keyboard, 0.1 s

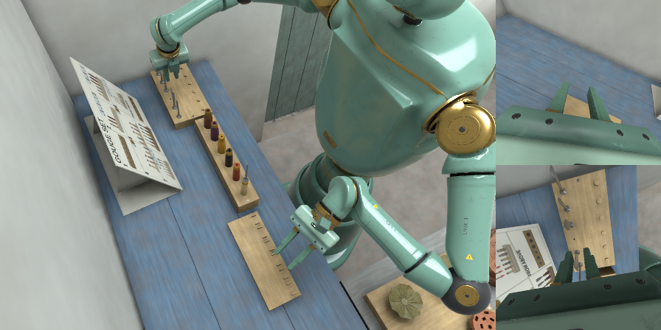R -197 897 890, -6 99 15, 90 -1 44, 20. L 143 849 272, -61 60 -52, -65 -1 76, 36. Base. Camera 1814, 5 85 52, 100 -6 0

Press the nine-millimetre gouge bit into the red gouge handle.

R> a12 f1 w17
